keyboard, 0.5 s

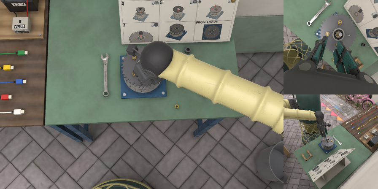R 11 938 321, -12 98 17, 84 1 54, 30. Camera 1115, 0 97 26, 100 0 0

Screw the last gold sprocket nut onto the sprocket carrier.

> d80 f55 s47 i18 q17 j18 z12
